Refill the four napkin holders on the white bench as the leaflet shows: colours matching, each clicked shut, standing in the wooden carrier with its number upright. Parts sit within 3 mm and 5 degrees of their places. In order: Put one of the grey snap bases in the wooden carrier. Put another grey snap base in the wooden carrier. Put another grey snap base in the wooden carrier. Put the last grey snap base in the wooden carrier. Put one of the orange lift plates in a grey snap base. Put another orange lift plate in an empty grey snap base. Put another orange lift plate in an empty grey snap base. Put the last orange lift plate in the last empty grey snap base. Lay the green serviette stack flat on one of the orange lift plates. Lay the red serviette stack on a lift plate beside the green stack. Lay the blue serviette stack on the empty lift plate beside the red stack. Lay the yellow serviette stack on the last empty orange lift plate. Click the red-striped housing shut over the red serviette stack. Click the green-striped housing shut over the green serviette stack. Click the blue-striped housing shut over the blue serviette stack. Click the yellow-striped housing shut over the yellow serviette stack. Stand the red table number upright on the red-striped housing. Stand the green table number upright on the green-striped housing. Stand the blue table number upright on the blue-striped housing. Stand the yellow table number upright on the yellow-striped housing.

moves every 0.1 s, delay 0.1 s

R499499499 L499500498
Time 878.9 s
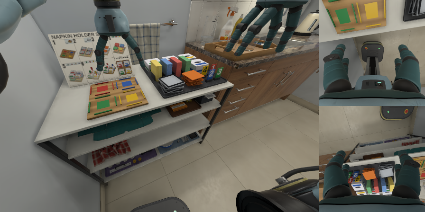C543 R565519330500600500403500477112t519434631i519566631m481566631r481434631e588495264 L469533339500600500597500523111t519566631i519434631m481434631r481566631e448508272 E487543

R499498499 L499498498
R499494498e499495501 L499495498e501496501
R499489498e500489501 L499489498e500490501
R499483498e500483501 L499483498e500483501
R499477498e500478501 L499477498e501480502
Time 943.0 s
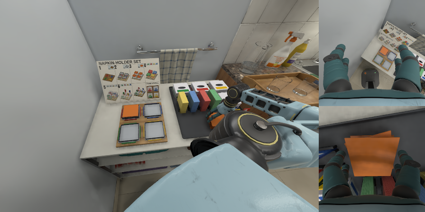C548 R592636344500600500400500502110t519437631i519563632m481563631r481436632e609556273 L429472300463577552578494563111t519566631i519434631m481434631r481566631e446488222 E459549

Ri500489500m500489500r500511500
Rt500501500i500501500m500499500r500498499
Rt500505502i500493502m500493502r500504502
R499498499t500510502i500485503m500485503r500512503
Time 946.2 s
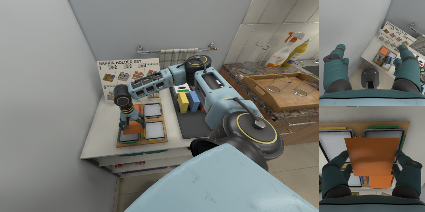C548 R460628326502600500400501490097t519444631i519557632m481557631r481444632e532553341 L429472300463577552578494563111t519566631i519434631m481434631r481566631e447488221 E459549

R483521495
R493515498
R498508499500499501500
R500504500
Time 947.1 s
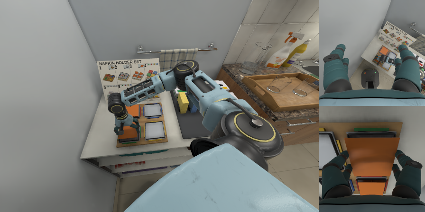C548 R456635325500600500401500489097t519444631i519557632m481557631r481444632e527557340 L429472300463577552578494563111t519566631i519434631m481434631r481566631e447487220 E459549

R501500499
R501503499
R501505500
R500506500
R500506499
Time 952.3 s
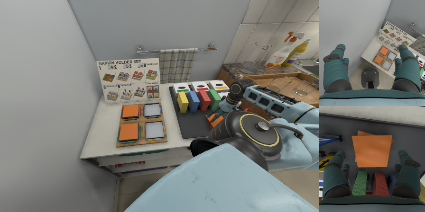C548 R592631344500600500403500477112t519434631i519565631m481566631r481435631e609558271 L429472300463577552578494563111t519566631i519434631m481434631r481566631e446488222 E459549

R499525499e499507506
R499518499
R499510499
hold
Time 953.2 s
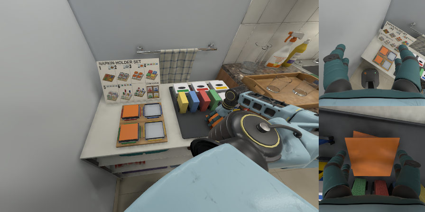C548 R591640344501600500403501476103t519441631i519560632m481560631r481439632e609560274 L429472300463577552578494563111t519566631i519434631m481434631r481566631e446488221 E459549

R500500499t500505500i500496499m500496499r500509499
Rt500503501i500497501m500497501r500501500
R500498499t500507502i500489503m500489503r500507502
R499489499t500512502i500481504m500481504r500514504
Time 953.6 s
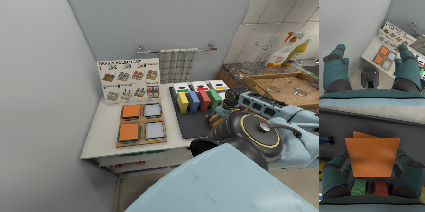C548 R591640344501600500403501476099t519444631i519558631m481558631r481443631e609560274 L429472300463577552578494563111t519566631i519434631m481434631r481566631e446488221 E459549

R497479498t500513502i500480503m500480503r500517503
R485468496500501500500
R471461495500502500500m500482502e501494496
R456461494500502500500e500498504
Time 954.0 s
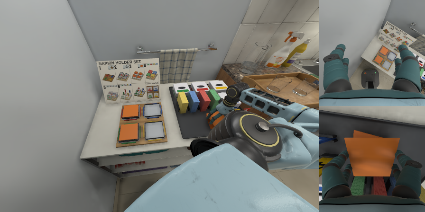C548 R587631343501600500403501477097t519444631i519557632m481556632r481443632e609557272 L429472300463577552578494563111t519566631i519434631m481434631r481566631e446488221 E459549

R446465494500502500500e500500511
R440471495500502501500e499501521
R437477497499502501500e498501532
R435481499499502501500e495501542
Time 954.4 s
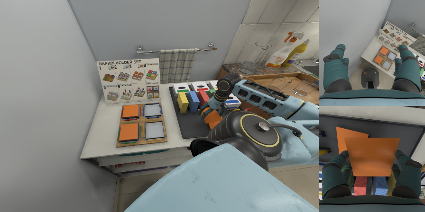C548 R568620342501600501402501480097t519444631i519557632m481556632r481443632e609557278 L429472300463577552578494563111t519566631i519434631m481434631r481566631e446488221 E459549

R434484502e491500551
R433486505500502501500e486497557
R433489507500502501500e479496562
R433492511500502501500
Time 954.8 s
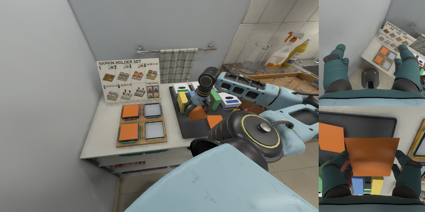C548 R545615344501600500402501482097t519444631i519557632m481556632r481443632e605557297 L429472300463577552578494563111t519566631i519434631m481434631r481566631e446488221 E459549

R433494514500502501500
R434497517500502501500
R435499520500502501500
R436503522501502501500
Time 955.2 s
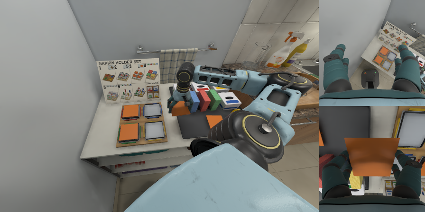C548 R523614350501600499401501485097t519444631i519557632m481556632r481443632e591553319 L429472300463577552578494563111t519566631i519434631m481434631r481566631e446488221 E459549

R437507525501503501500
R440511527
R442516529501502501500e443494532
R447525529501502501500e443498526
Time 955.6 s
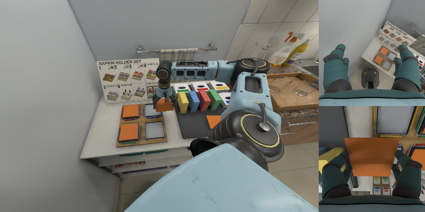C549 R502618360501600499401501487097t519444631i519557632m481556632r481443632e572550334 L429472300463577552578494563111t519566631i519434631m481434631r481566631e446487221 E459549

R454533527501502501500e446502521
R467537520
R480536512502501501500
R492527505
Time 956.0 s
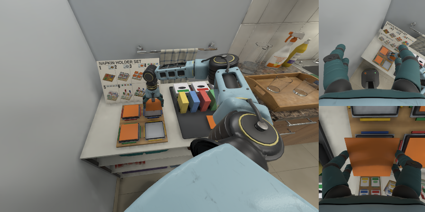C549 R489630367501600499401501489097t519444631i519557632m481556632r481443632e556552340 L429472300463577552578494563111t519566631i519434631m481434631r481566631e447487220 E459549

R497517501
R499508500
R500504499
R500502499
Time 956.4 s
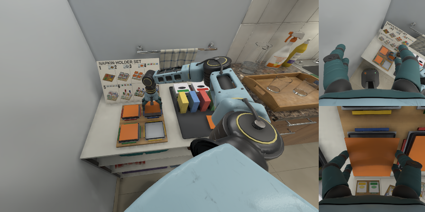C549 R488635368501600500401501489097t519444631i519557632m481556632r481443632e554554340 L429472300463577552578494563111t519566631i519434631m481434631r481566631e447487221 E459549

hold
hold
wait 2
R500501499500500501500
R500504498
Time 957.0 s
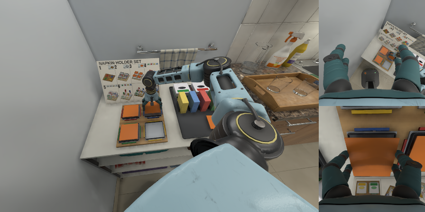C549 R488635368500600500401500489097t519444631i519557632m481556632r481443632e554554340 L429472300463577552578494563111t519566631i519434631m481434631r481566631e447488221 E459549

R500506498500499501500
R500506499
R500506499
R500506499
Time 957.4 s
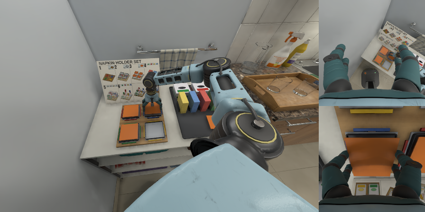C549 R488637368499600500401499489097t519444631i519557632m481556632r481443632e554555340 L429472300463577552578494563111t519566631i519434631m481434631r481566631e447488221 E459549

R500506498
R500504499
R500502499
hold
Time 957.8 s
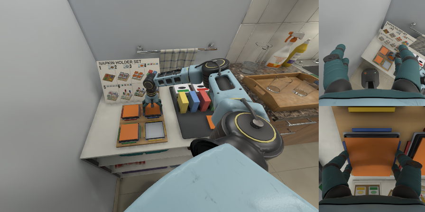C548 R488639368499600500401500489097t519444631i519557632m481556632r481443632e554555340 L429472300463577552578494563111t519566631i519434631m481434631r481566631e447488221 E459549

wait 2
Rt500507501i500491502m500491502r500509502
R500499498t499500500i500499500m500499500r500501500
Rt500498500i500502500m500502500r500498500
R500496499t500496500i500504500m500504500r500496500
R501486499t500493500i500506500m500506500r500494500
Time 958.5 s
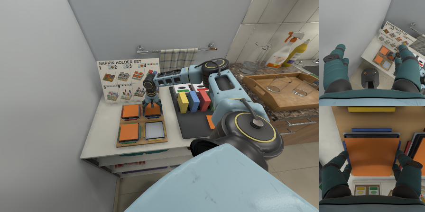C548 R488639368500600500401500489101t518442631i519559631m481559631r481441631e554555340 L429472300463577552578494563111t519566631i519434631m481434631r481566631e447488221 E459549

R503473498t500497500i500502500m500502500r500497500
R510459496500501500500t500495500i500504500m500504500r500496500
R521451493m500503500
R534452490500502500500
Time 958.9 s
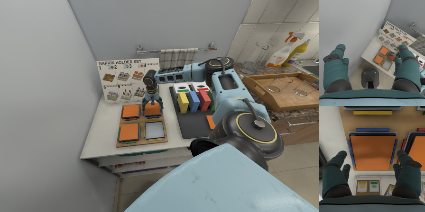C549 R490630368499600500401499489112t518436631i519564631m481563631r481436632e560552339 L429472300463577552578494563111t519566631i519434631m481434631r481566631e447487221 E459549

R545457488
R554467486499502499500
R560474485499502499500
R563482484499502499500
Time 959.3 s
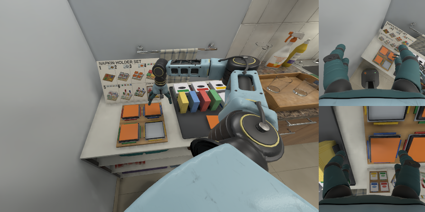C548 R506616364499600501400499491112t518434631i519566631m481565631r481435632e578550330 L429472300463577552578494563111t519566631i519434631m481434631r481566631e446488221 E459549

R564487483499502499500
R564492483499502498500
R565495483499503499500e540513452
R565499483
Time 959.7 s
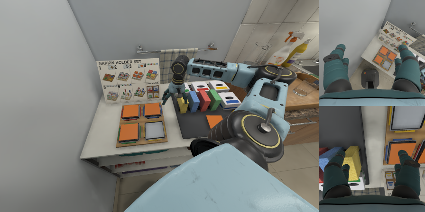C548 R525611359499600501400499493112t518434631i519566631m481565631r481435632e591552319 L429472300464577552578494563111t519566631i519434631m481434631r481566631e446488221 E459549

R565502483499502499500
R565505483499502499500
R565507483e522510445
R565509483500502498500e517509446
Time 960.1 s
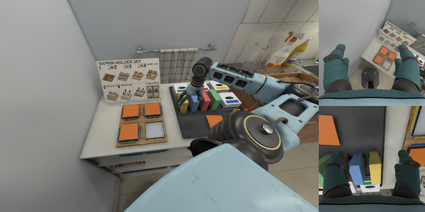C548 R547612354499600500400499496112t518434631i519566631m481565631r481435632e603557301 L429472300464577552578494563111t519566631i519434631m481434631r481566631e446488221 E459549

R565512483500502498500e512507449
R564515483500503499500e508505452
R563519484
R561525484500503499500
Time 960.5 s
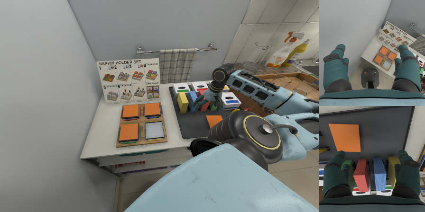C548 R570616349499600501400499498112t518434631i519565631m481565631r481435632e608560282 L429472300463577552578494563111t519566631i519434631m481434631r481566631e446488221 E459549

R555530486
R540533489e499505482
R524533493500501499500e499506493
R511525496500501499500e500501499
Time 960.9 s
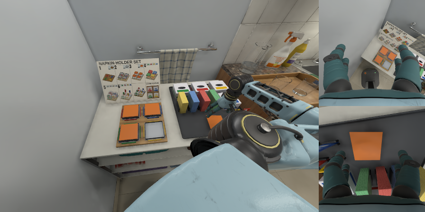C548 R590627344499600500400499501112t518434631i519565631m481565631r481435632e608561271 L429472300463577552578494563111t519566631i519434631m481434631r481566631e446487221 E459549

R504515498e501495502
R501506499
hold
hold
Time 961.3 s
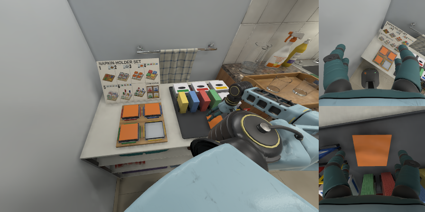C548 R592633344500600500400500502112t518434631i519565631m481565631r481435632e609560271 L429472300463577552578494563111t519566631i519434631m481434631r481566631e446488221 E459549

hold
hold
R499510499
R499521499e500499508
R499527499e501493511
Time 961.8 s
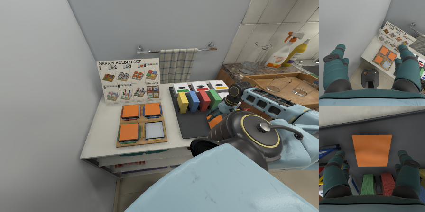C548 R591635344500600500400500502112t518434631i519565631m481565631r481435632e609560272 L429472300463577552578494563111t519566631i519434631m481434631r481566631e446488221 E459549

R500525499
R500518499
R500510499
hold
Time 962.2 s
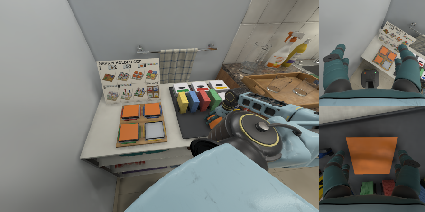C548 R591643344500600500400500501112t518434631i519565631m481565631r481435632e609558275 L429472300463577552578494563111t519566631i519434631m481434631r481566631e446488221 E459549

hold
hold
hold
R499500499t500513501i500489500m500489500r500511500
hold
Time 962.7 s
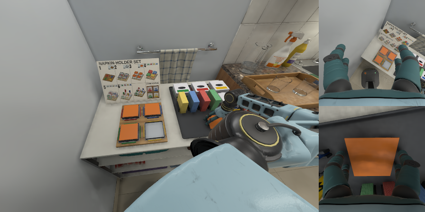C548 R591644344500600500400500501112t518434631i519565631m481565631r481435632e609558275 L429472300463577552578494563111t519566631i519434631m481434631r481566631e446488221 E459549

Rt500511499i500489499m500489499r500510499
R500500499t500499500i500499501m500499501r500499500
Rt500503502i500492503m500492503r500506503
R500498499t500509503i500484504m500485504r500514504
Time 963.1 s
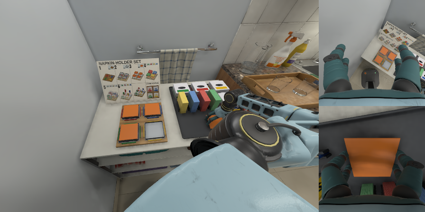C548 R591644344500600500400500501101t518442631i519559631m481558631r481442631e609559275 L429472300463577552578494563111t519566631i519434631m481434631r481566631e446488221 E459549

R499490498t500511502i500484503m500484503r500516503
R496482498
R484473496500499500500
R469468494e500496498
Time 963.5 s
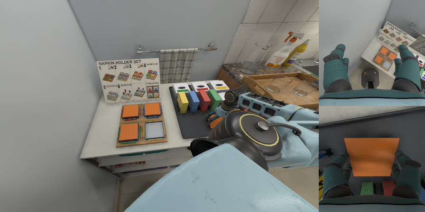C548 R591641344500600500400500502098t518444632i519557632m481557632r481443633e609558274 L429472300463577552578494563111t519566631i519434631m481434631r481566631e446488221 E459549

R455470492500498500500e500496503
R445475492500498500500e500498510
R440481491500497500500e499500518
R438485490e498503524
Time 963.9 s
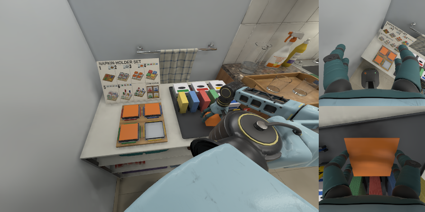C548 R578631342500600501400500500098t518444632i519557632m481557632r481443633e609556275 L429472300463577552578494563111t519566631i519434631m481434631r481566631e446488221 E459549

R437488490499498500500e497502532
R437491489499498501500e494502538
R436493489499498501500e490502545
R436494489500498501500e485502550
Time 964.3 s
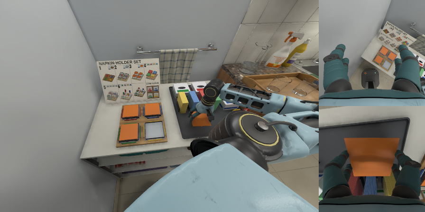C548 R553627338501600500400501497098t518444632i519557632m481557632r481443633e607557289 L429472300463577552578494563111t519566631i519434631m481434631r481566631e446487221 E459549

R436495489500498501500
R436497489500498501500
R436498490500497501500
R436500489
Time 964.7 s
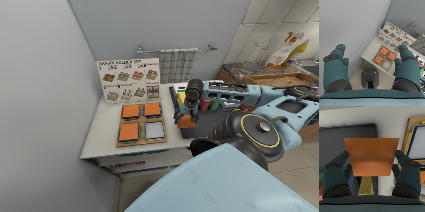C548 R531625335501600500400501495098t518444632i519557632m481557632r481443633e598555310 L429472300463577552578494563111t519566631i519434631m481434631r481566631e446488221 E459549

R436502489500498501500
R436504489500498501500
R436507489500497501500
R439511489e437493541
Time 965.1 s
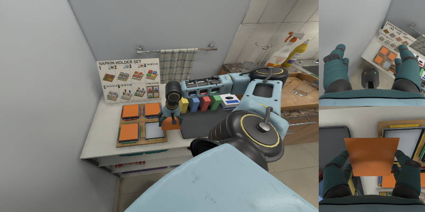C548 R509626332501600500400501492098t518444632i519557632m481557632r481443633e580552329 L429472300463577552578494563111t519566631i519434631m481434631r481566631e446487221 E459549

R451516491500498502500e446496529
R465519493
R481517496
R492513498500499501500
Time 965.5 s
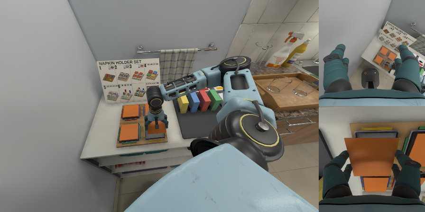C548 R494632330501600500401501490098t518444632i519557632m481557632r481443633e564552337 L429472300463577552578494563111t519566631i519434631m481434631r481566631e447487220 E459549

R498508499
R500504499
hold
hold
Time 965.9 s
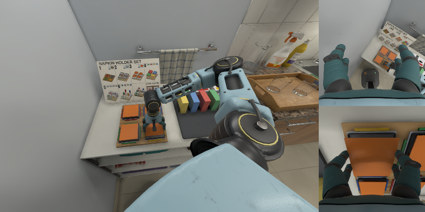C548 R492635330500600500401500489098t518444632i519557632m481557632r481443633e563553338 L429472300463577552578494563111t519566631i519434631m481434631r481566631e446487220 E459549

hold
hold
R500500499
R500502499
R500504498501500500500
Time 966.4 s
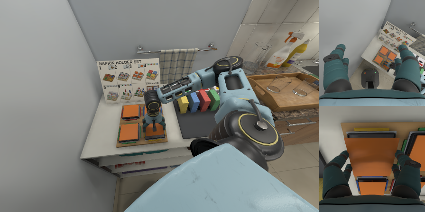C548 R492635330500600500401500489098t518444632i519557632m481557632r481443633e563553338 L429472300463577552578494563111t519566631i519434631m481434631r481566631e446487220 E459549

R500506498
R500506498
R500506499
R500506499
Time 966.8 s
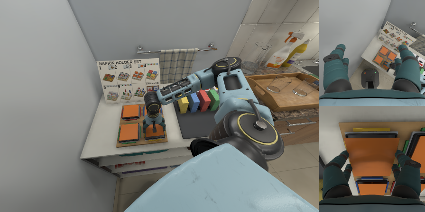C548 R492638330500600500401500489098t518444632i519557632m481557632r481443633e562553338 L429472300463577552578494563111t519566631i519434631m481434631r481566631e446487220 E459549

R500507499
R500505499
hold
hold
